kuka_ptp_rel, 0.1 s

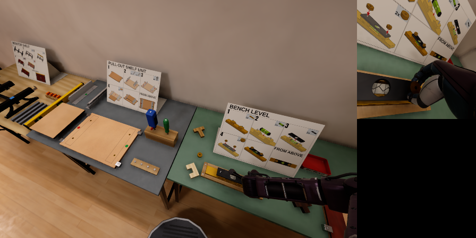R joints 57 52 -120 104 12 -71 139, 377 -284 884, 0 0 -100, 71 -70 0, 20, tips 13 24 104, 19 57 105, 5 57 104, -8 34 52, -17 33 47. Torso joints 870. Base. Camera 126 8 1587, 64 8 -77, 13 -99 0

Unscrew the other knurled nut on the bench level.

PTP_REL {A1 0.43, A2 1.05, A3 -1.49, A4 0.43, A5 -3.77, A6 2.91, A7 -3.00}
GRIP(5.1)
SET_little({little_x -0.5, little_y 0.0, little_z -1.0})
